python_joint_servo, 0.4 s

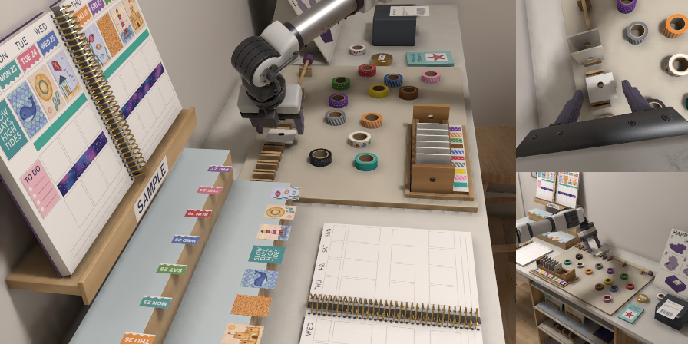R joints 11 93 -112 66 -101 95 -44, 853 93 55, 7 -54 -84, -99 -15 2, 70. Torso joints 647. Camera 442 1105 647, 35 -77 -53, -93 -37 -8
arm.servo_j([0.194, 1.617, -1.952, 1.149, -1.763, 1.667, -0.771])
arm.gripper.move(0.070)
torso.move(0.647)

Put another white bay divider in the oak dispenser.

arm.servo_j([0.176, 1.597, -1.962, 1.120, -1.775, 1.648, -0.769])
